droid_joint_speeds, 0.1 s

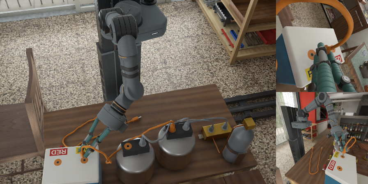R joints 48 -40 53 106 -122 58 50, 623 -399 252, 32 -78 -53, 21 -48 85, 21. Torso joints 871. Base. Camera 1185 -429 1265, -58 25 -77, 39 92 1

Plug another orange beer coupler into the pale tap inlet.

[0.02, -0.03, 0.11, -0.04, -0.07, 0.03, 0.09, 1.00, 0.000, 0.000, 0.000, 0.00]
